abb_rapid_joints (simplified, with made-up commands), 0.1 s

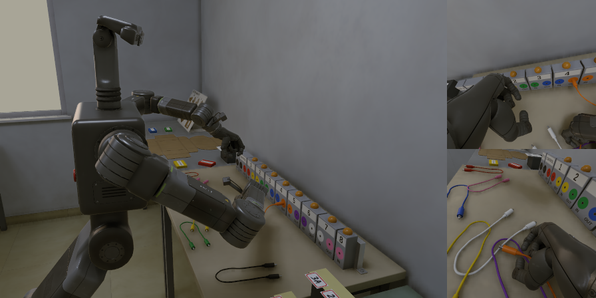R joints 57 9 -80 73 85 -46 -2, 404 144 -4, -41 23 -88, 50 87 0, 6, tips 18 32 105, 18 61 107, 6 43 74, -10 40 66, -21 39 59. L joints 95 70 -97 123 54 -62 89, 469 260 194, 10 -30 -95, -94 -34 0, 12, tips 18 -28 107, 17 -66 107, 6 -43 74, -10 -40 66, -22 -39 60. Torso joints 312. Base. Camera -15 -982 652, 32 90 -30, 94 -33 1
T_ROB_R: MoveAbsJ [56.5,9.4,-79.7,72.7,85.0,-46.0,-1.7], v10, fine, tool0;
T_ROB_R: g_MoveTo 5.6;
T_ROB_R: Set_thumb [17.7,31.7,105.4];
T_ROB_R: Set_index [18.2,61.3,107.0];
T_ROB_R: Set_middle [6.4,43.4,74.3];
T_ROB_R: Set_ring [-9.9,40.1,66.0];
T_ROB_R: Set_little [-21.3,38.9,59.5];
T_ROB_L: MoveAbsJ [94.7,70.2,-97.2,123.3,54.2,-61.8,89.2], v10, fine, tool0;
T_ROB_L: g_MoveTo 11.7;
T_ROB_L: Set_thumb [17.6,-27.7,106.6];
T_ROB_L: Set_index [17.4,-65.8,107.5];
T_ROB_L: Set_middle [6.5,-43.0,74.0];
T_ROB_L: Set_ring [-9.9,-40.3,66.1];
T_ROB_L: Set_little [-21.7,-39.3,59.6];
Set_torso [312.3];
Set_base [0.0,0.0,0.0];

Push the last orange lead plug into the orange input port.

T_ROB_R: MoveAbsJ [56.3,9.4,-79.9,72.7,84.8,-45.9,-1.7], v30, fine, tool0;
T_ROB_R: g_MoveTo 6.9;
T_ROB_R: Set_thumb [17.2,31.7,107.0];
T_ROB_R: Set_index [18.1,59.8,107.9];
T_ROB_R: Set_middle [6.3,43.5,73.9];
T_ROB_R: Set_little [-21.4,39.0,59.3];
T_ROB_L: MoveAbsJ [94.8,70.2,-97.1,123.3,54.2,-61.8,89.2], v10, fine, tool0;
T_ROB_L: g_MoveTo 11.8;
T_ROB_L: Set_thumb [17.5,-27.7,106.6];
T_ROB_L: Set_index [17.9,-66.0,107.5];
T_ROB_L: Set_middle [6.5,-43.4,73.5];
T_ROB_L: Set_ring [-9.9,-40.6,66.1];
T_ROB_L: Set_little [-21.5,-39.4,59.3];
